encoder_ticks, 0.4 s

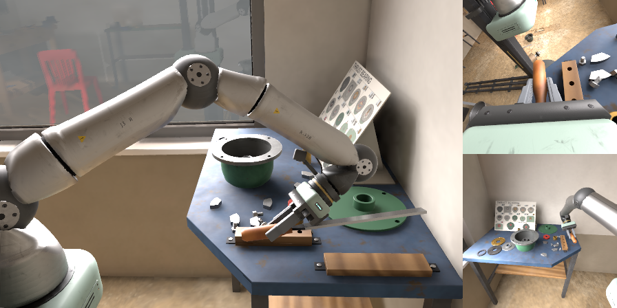R joints 52 65 -33 70 21 108 4, 211 -433 71, -25 78 -57, 96 11 -27, 27. Torso joints 519. Camera -461 -428 553, 91 9 -41, 8 -100 -5
2639,2789,1678,2842,2288,3281,2093,27,519

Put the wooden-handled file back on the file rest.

2765,2819,1730,2778,2369,3305,2009,0,519
